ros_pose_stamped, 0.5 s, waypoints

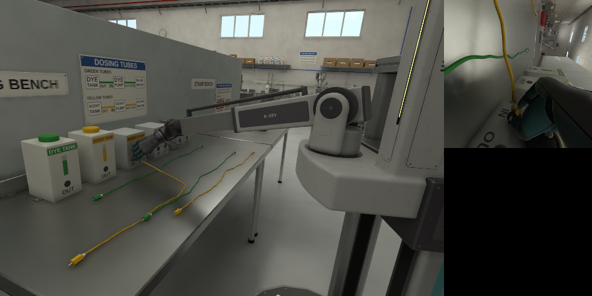R 823 -315 54, 76 -8 -64, 11 99 0, 0, tips 22 40 120, 16 62 122, 7 32 70, -8 29 63, -17 31 56. Base. Camera 319 750 443, 8 -96 -27, -99 -10 6
pose: {position: {x: 0.8227, y: -0.3146, z: 0.0539}, orientation: {x: 0.049, y: 0.904, z: -0.022, w: 0.424}}
gripper: {position: 0.0000}
thumb: {thumb_x: 0.0219, thumb_y: 0.0402, thumb_z: 0.1198}
index: {index_x: 0.0157, index_y: 0.0624, index_z: 0.1222}
middle: {middle_x: 0.0068, middle_y: 0.0321, middle_z: 0.0701}
ring: {ring_x: -0.0076, ring_y: 0.0286, ring_z: 0.0635}
little: {little_x: -0.0169, little_y: 0.0311, little_z: 0.0562}
base: {forward: 0.0000, left: 0.0000, turn_left: 0.000}

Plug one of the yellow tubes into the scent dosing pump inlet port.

pose: {position: {x: 0.8216, y: -0.3146, z: 0.0536}, orientation: {x: 0.052, y: 0.903, z: -0.023, w: 0.425}}
thumb: {thumb_x: 0.0206, thumb_y: 0.0681, thumb_z: 0.1035}
index: {index_x: 0.0217, index_y: 0.0311, index_z: 0.1091}
middle: {middle_x: 0.0067, middle_y: 0.0321, middle_z: 0.0703}
ring: {ring_x: -0.0080, ring_y: 0.0285, ring_z: 0.0639}
little: {little_x: -0.0166, little_y: 0.0312, little_z: 0.0569}
base: {forward: 0.0001, left: -0.0002, turn_left: 0.000}
